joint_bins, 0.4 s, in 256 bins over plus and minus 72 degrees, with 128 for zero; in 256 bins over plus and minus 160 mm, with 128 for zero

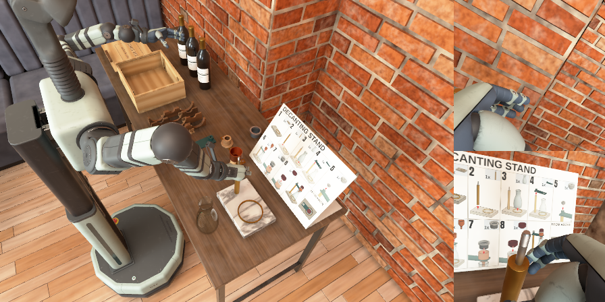R joints 146 39 -13 132 -11 37 3, 469 -296 203, 35 45 -82, 79 -61 1, 42, tips 12 12 104, 20 67 105, 5 67 105, -9 34 56. L joints 142 103 51 130 23 5 -7, 484 271 421, 44 -88 -18, -90 -44 -2, 81, tips 13 10 103, 18 -89 104, 3 -89 105, -11 -90 102. Torso joints 823. Base. Camera 119 -833 1112, 31 54 -78, 88 -48 1

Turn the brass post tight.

119 153 122 95 93 58 90 134 128 128 128 128 128 128 128 128 128 128 128 128 128 128 128 128 128 128 128 255 128 128 128 128 128 128 128 128 128 128 128 128 128 128 128 128
